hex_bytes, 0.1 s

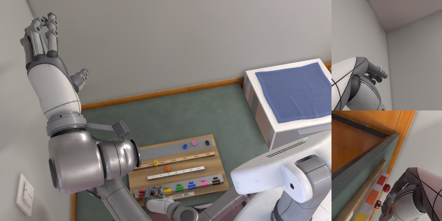R -136 1179 608, -15 30 94, -99 2 -16, 0, tips 19 46 123, 20 57 123, 7 49 68, -11 46 60. L -214 383 492, -4 17 99, 37 92 -14, 104, tips 9 10 133, 25 -112 135, 6 -113 135, -11 -113 131. Base. Camera 1235, -6 76 65, 100 8 0

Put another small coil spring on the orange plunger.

7F48007FC800800800FFF800800800800800800800800800800800800800800800800800800000800800800800800800800800800800800800800800800
